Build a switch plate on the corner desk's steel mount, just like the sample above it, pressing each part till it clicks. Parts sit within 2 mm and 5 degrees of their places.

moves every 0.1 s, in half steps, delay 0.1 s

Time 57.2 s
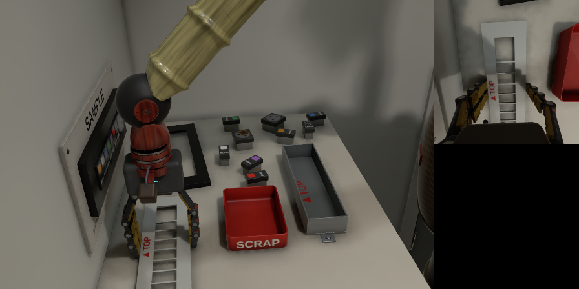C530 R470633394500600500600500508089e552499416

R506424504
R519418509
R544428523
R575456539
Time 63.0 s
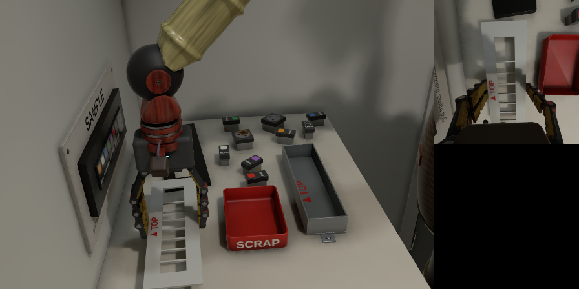C530 R475620396499600500600501509089e558486418

R613486560502502498500
R617492561502502498500
R619498561502504498500
R617498561
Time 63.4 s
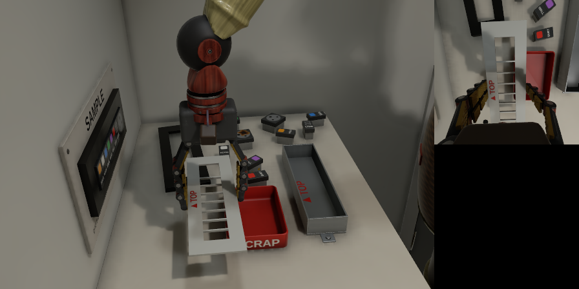C530 R495615407499600500600501508089e569471424

R619498563500502498500
R619498563500502498500
R619498563
R617498561502504498500
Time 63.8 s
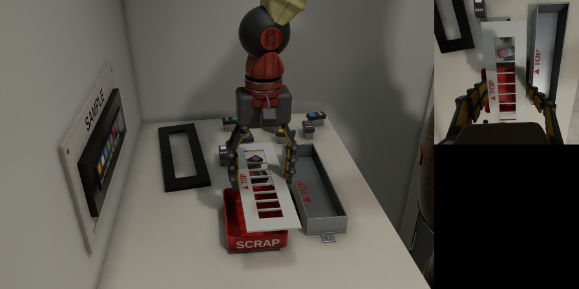C530 R519616419499600499600501506089e581460430

R604500554
R590502547
R561510532
R536516519
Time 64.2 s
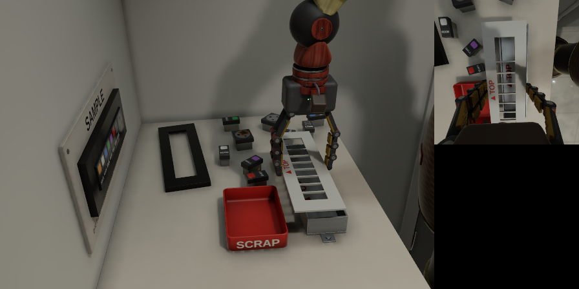C530 R540616430499600500600501504089e590454436

R515512507
hold
R502496502
hold
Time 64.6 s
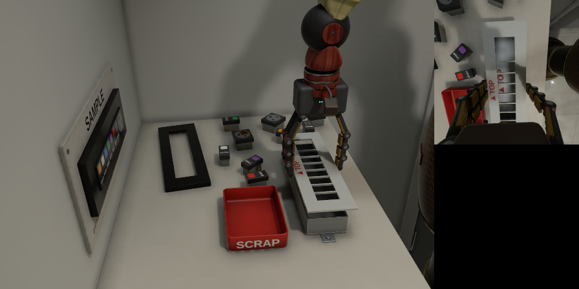C530 R544619432500600500600500504089e590454437

hold
hold
hold
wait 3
R498498504500502500500
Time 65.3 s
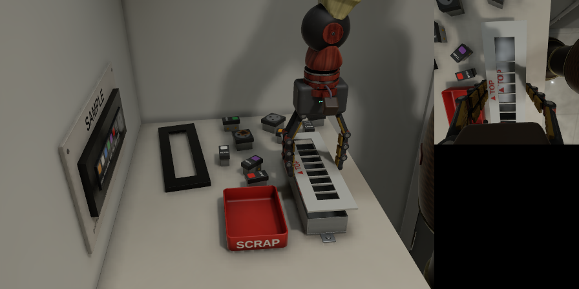C530 R544619433500600500600500504089e590454437

R494498506
R496502506
R500506504
R502512502
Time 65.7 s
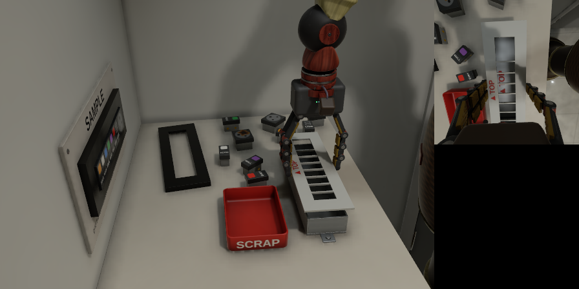C530 R543620433500600500600500503089e589455437

R502514500
R502516500
R502516502
R502516502
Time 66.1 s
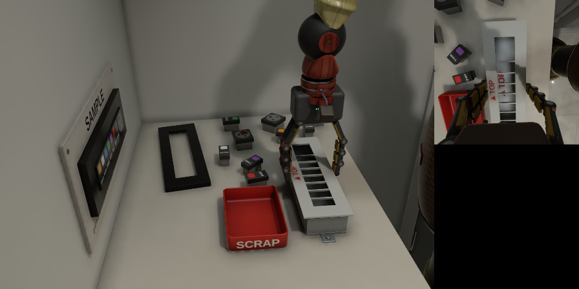C530 R543623433500600501600500504089e586457437

R504518502
R504524504
R502530504
R502528504
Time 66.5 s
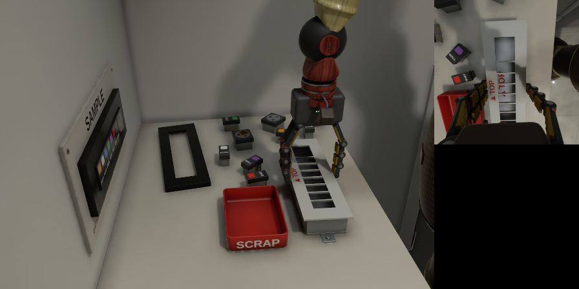C530 R543625433500600499600500504090e585458437

hold
hold
R504506502
R504496502
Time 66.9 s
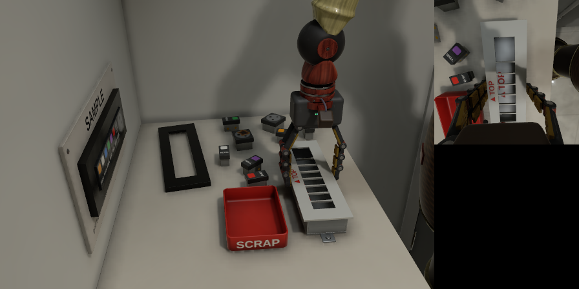C530 R543625433500600500600500503089e584459437

R504494502
R504496502500500500514
hold
hold
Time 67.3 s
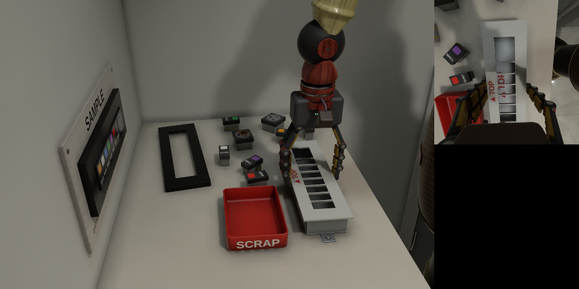C530 R543625433500600500600500503089e584459437

hold
hold
hold
R502494500
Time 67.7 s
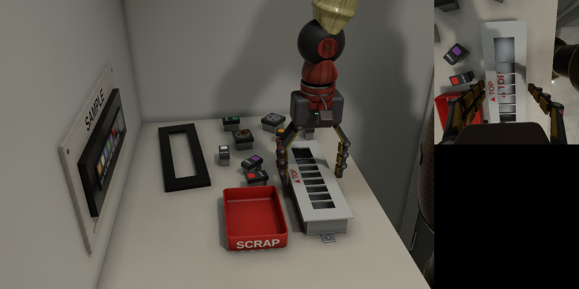C530 R543625433500600500600500503103e585459437

R502478500
R502456504500500502460
R501436518500502502460
R501432536500508500460
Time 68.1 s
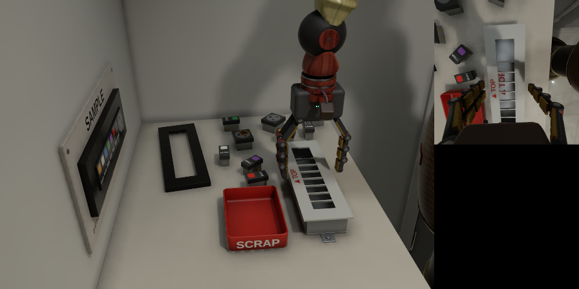C530 R543620434499600500600501503103e588456437

R493448571500514498500
R491474601500520498462
R487492619500524498500
R487498623502526500500
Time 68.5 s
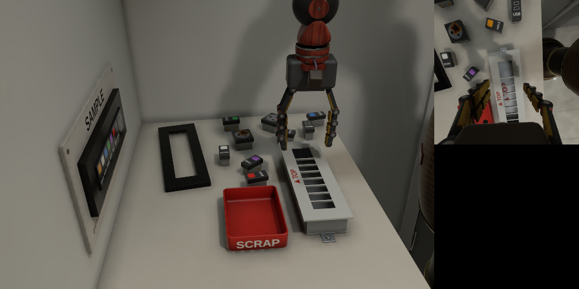C530 R542611449500600499600500493078e594450445

R489498623502526500500
R491498621502526500500
R491502615502524500500
R492510603502520500500
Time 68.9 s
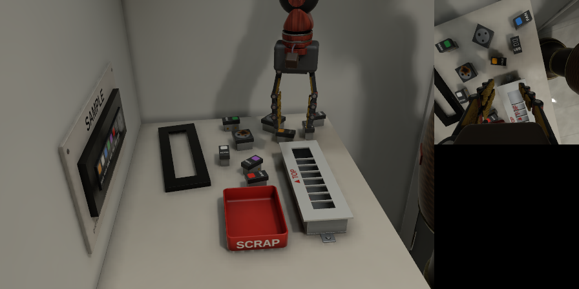C530 R539611473500600499597500475060e593452458

R496526575502516500500
R497540546504510500500
R499544520
R500536506
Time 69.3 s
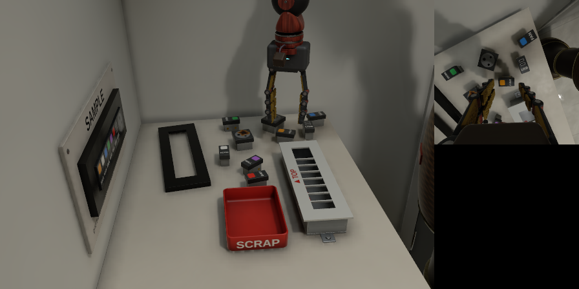C530 R538618487501600499594499465060e589457467

R500518500
R502506500500500502500
hold
hold
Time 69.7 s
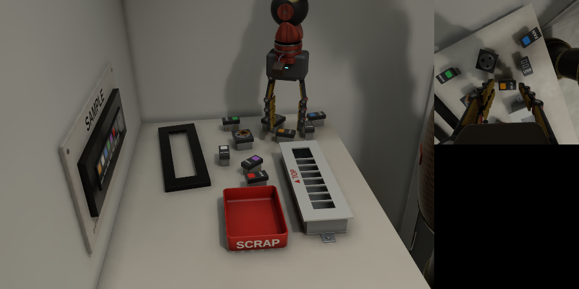C530 R538622487500600500594500465060e586460468

hold
hold
hold
R502498500
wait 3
R504506498
R506516496
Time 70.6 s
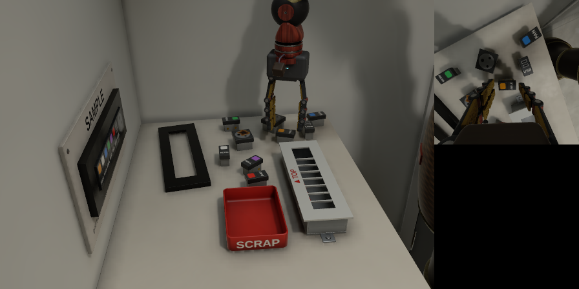C530 R538622487500600500594500465060e586460468

R506520498
R502516500
hold
hold
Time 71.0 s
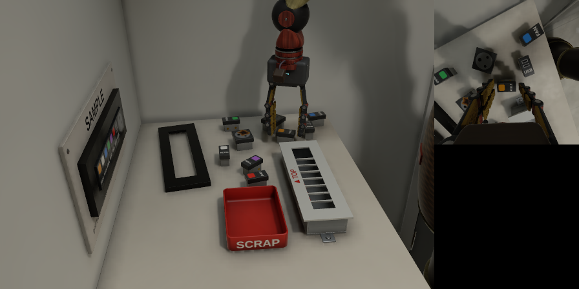C530 R538626486500600500594500465060e584463469

hold
R504498502500500500472
R502498502
hold
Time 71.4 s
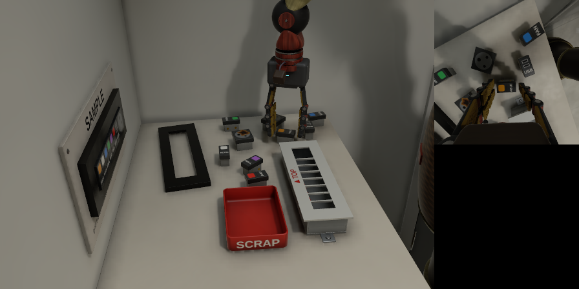C530 R538626486500600500594500465060e583463469

hold
hold
hold
hold
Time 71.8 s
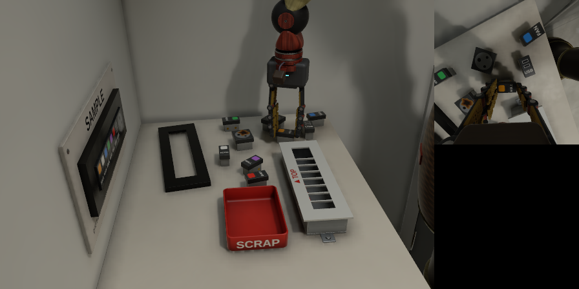C530 R538626486500600500594500465046e583463469

hold
hold
hold
hold
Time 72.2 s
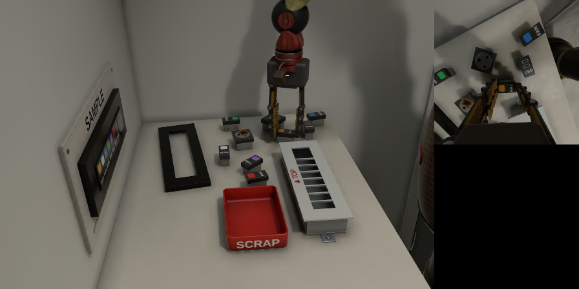C530 R538626486500600500594500465046e583463469

hold
R504474500
R504448498
R503422490
R504418476500496500500
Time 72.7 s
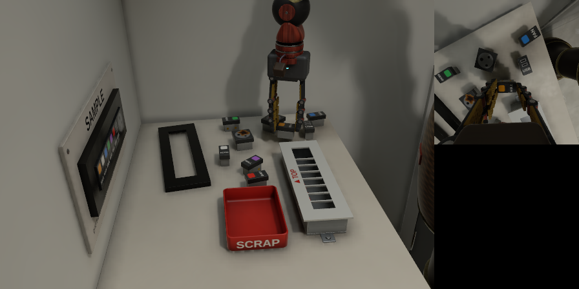C530 R538620486500600500594500465046e586460468

R506432441500490500500
R509458407500486498500
R511482381500484498500
R510494371498482500500
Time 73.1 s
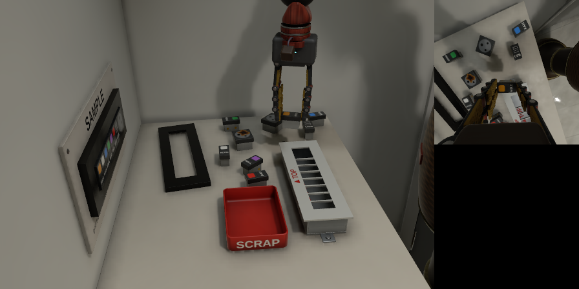C530 R539608472500600501596500472046e594451459

R514500369498482500500
R514498369496482500500
R514498371496482500500
R512498371496480500500
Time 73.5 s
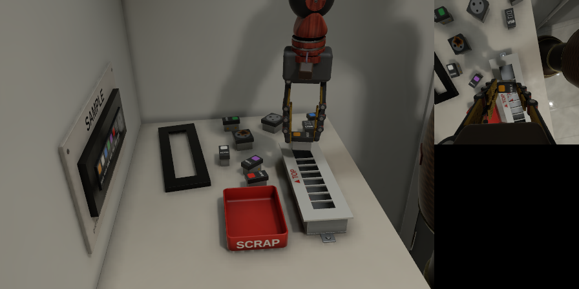C530 R541608446500600501599500484046e596449446

R512498369496480498500
R512498371496482498500
R511500385498484500500
R511502403498486500500
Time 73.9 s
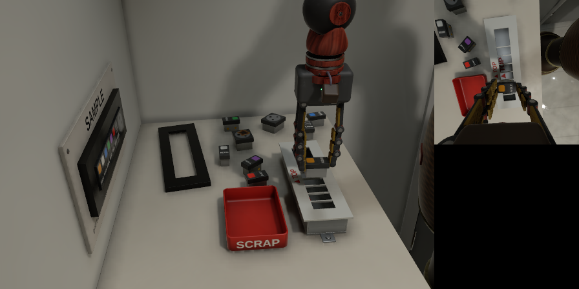C530 R543608420500600501600500497046e597449432

R509510433496490500500
R505516462
R503512486
hold
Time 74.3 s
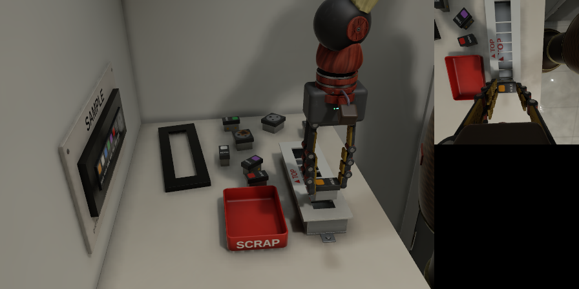C530 R544611408500600500600500503046e596451425

hold
hold
R502498500
hold
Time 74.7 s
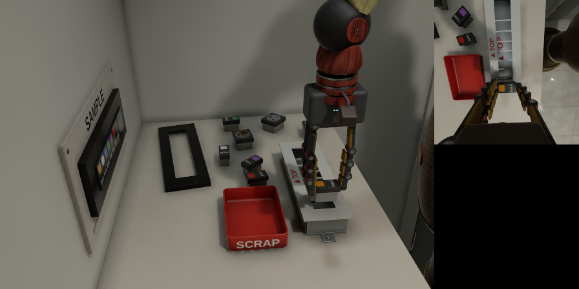C530 R544611407500600500600500503046e596451425

hold
hold
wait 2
R502502502500498500500
R500506504
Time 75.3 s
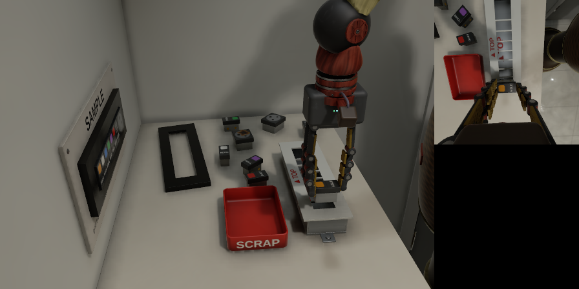C530 R544611407500600500600500503046e596452424

R500514504
R500518502
R504522502
R504522502
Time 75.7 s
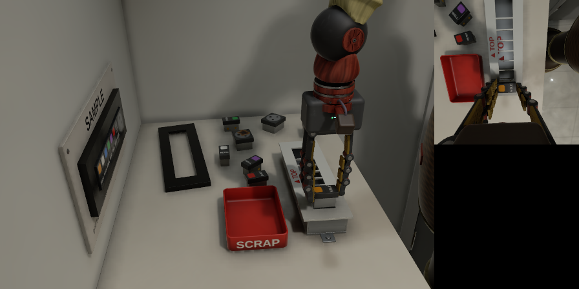C530 R544615408500600500600500504046e593454424

R502524502
R502524502
R502524500
R502522502
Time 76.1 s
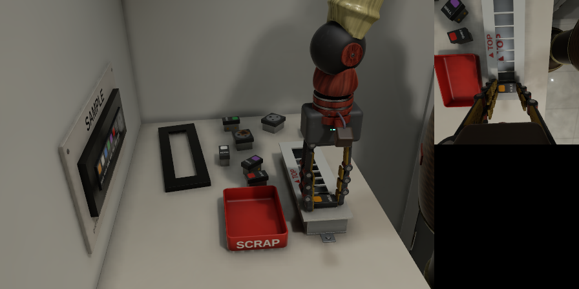C530 R544620408500600500600500504046e590457423

R502520502
hold
hold
R502508502
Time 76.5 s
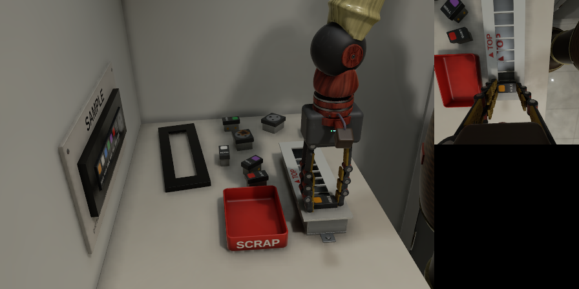C530 R544621408500600500600500504046e589458422

R502498500
R502496500
R502498500500500500514
hold
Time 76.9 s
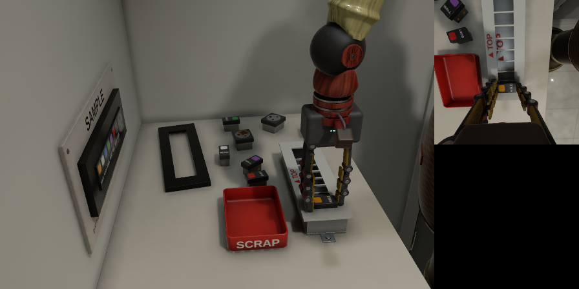C530 R544620408500600500600500504046e589457422

hold
hold
hold
hold
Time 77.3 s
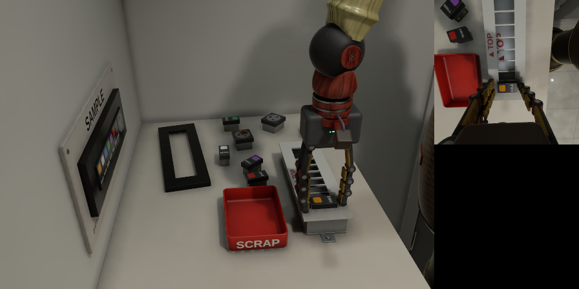C530 R543621407500600500600500504060e589458422

R504492502
R502474502
R499456508500496500500
R478448532500478502500
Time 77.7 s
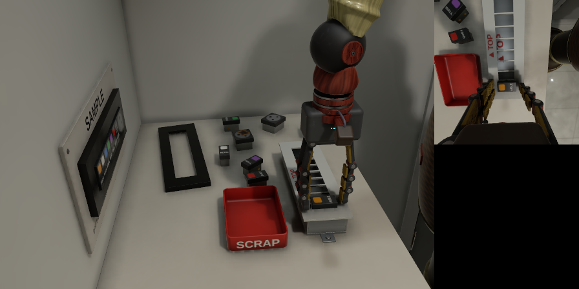C530 R543618408500600500600500504060e590456423

R456456559500456502500
R436474583500438500500
R427490596502430500500
R423498600502426500500
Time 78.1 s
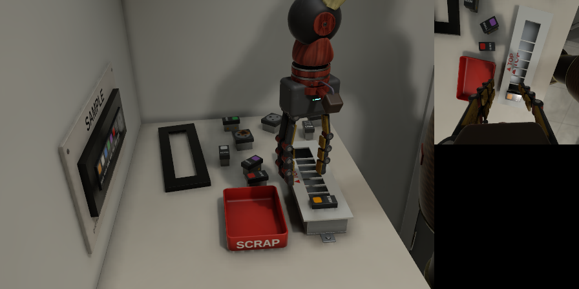C530 R534611420500600499593500536060e592453430

R425496600502424502500
R427494600502424502500
R427496600502424502500
R423496600502424502500
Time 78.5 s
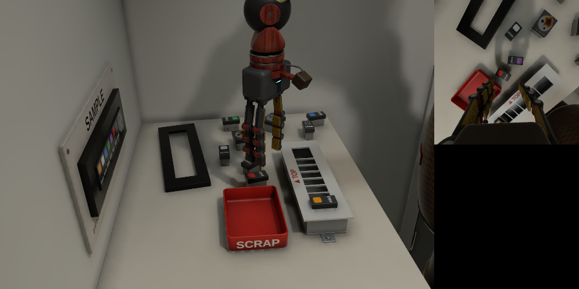C530 R518611440501600499562500578060e584457441

R423498600502424502500
R429498594502428502500
R436504585502436502500
R454522562502452504500
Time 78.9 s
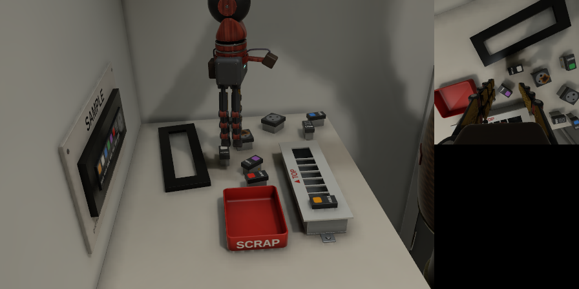C530 R503611460501600499516501599060e576464451

R473540540502470504500
R491544517502486502500
R498536504
R502518500
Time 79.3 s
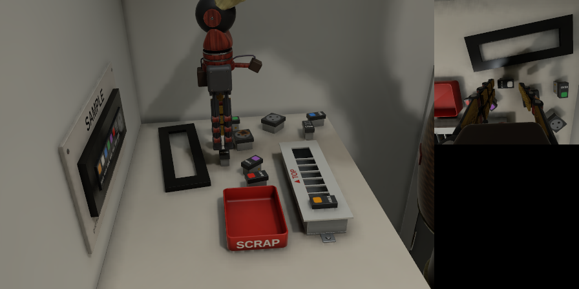C530 R497619467501600499496501600060e569471456

hold
hold
hold
hold
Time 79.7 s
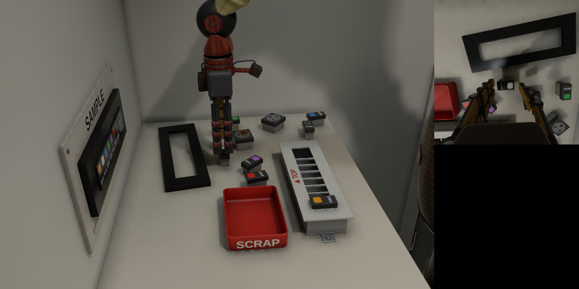C530 R497621467500600500497500600060e568473456

R504508498
R508518497500498500500
R508522497
R504518500
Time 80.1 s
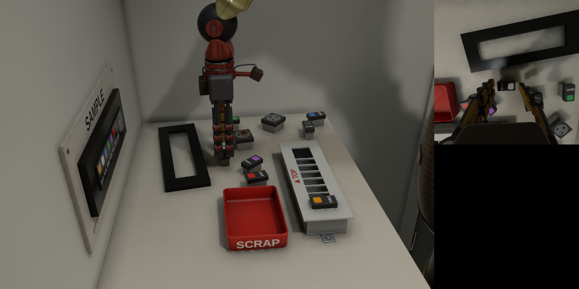C530 R498624467500600500496500600060e567474456

hold
R504502502
hold
R504496502500500500472
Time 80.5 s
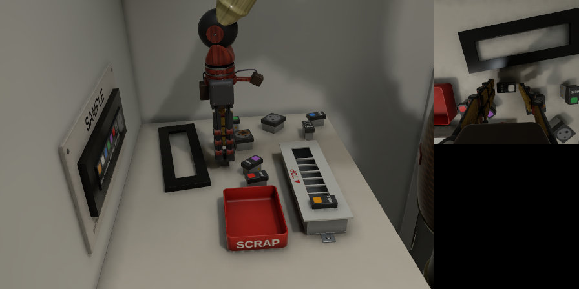C530 R498626467500600500496500600060e566476456

hold
hold
hold
hold
hold
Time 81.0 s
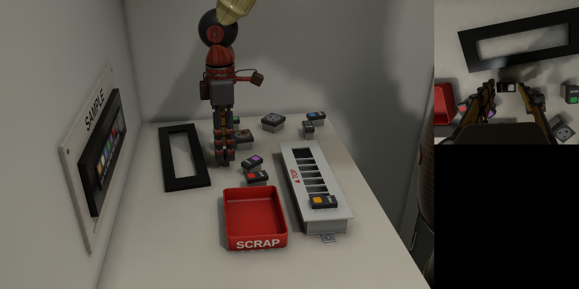C530 R498626467500600500496500600056e566476456

hold
hold
hold
hold
